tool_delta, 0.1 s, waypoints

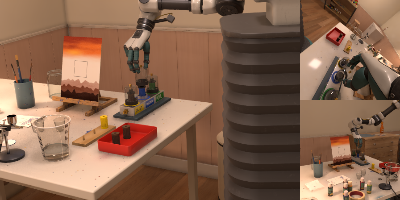R -62 449 1775, 0 100 0, -59 0 -81, 40, tips 15 19 124, 24 74 126, 7 73 125, -10 42 56, -22 42 51. Base. Camera 1338, -2 31 95, 100 6 0

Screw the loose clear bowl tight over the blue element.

R500501523500500485486t502519495i499489498m500490497r500500500l500500500 B500500500
